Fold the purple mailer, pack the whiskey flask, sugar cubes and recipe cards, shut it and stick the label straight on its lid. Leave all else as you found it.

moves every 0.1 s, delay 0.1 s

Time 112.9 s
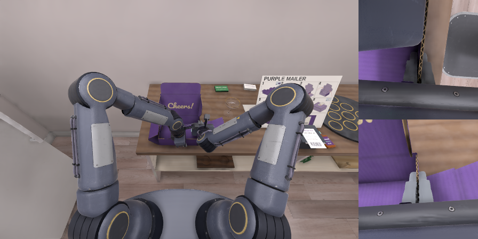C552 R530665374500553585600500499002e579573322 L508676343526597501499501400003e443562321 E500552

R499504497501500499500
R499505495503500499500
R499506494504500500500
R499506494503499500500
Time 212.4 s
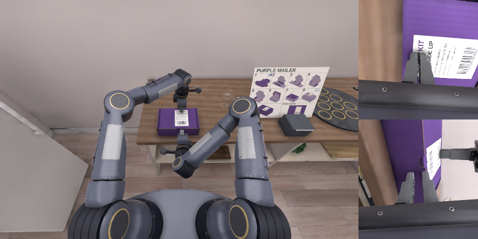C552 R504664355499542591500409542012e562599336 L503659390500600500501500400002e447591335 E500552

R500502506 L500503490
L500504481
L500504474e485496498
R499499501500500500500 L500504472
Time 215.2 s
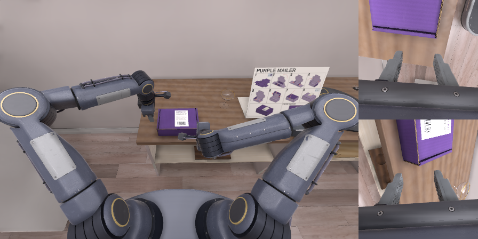C552 R524642343499574567500433574050e597571310 L466640365500599514501514401050e406565308 E500552

hold
hold
hold
hold
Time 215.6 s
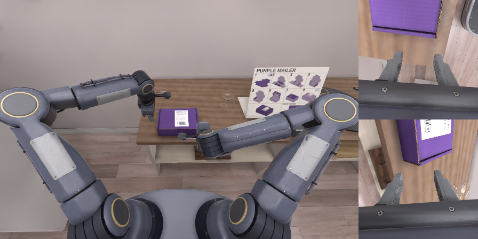C552 R524642343499574567500433574050e597571310 L466640365500599514501514401050e406565308 E500552

hold
hold
hold
hold
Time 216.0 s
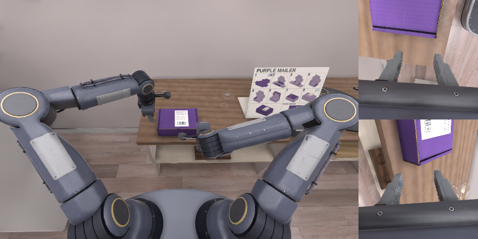C552 R524642343499574567500433574050e597571310 L466640365500599514501514401050e406565308 E500552

done
